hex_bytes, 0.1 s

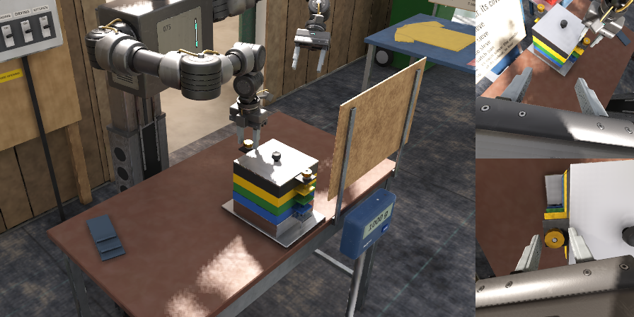R 39 825 1342, 2 100 1, 83 -1 -56, 45. L 231 650 1530, -22 71 -67, -95 0 31, 71. Base. Camera 1049, 0 55 83, 100 -1 0

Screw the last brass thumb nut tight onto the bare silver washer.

8038037FC80380A5299808008008008008008005AC800800800
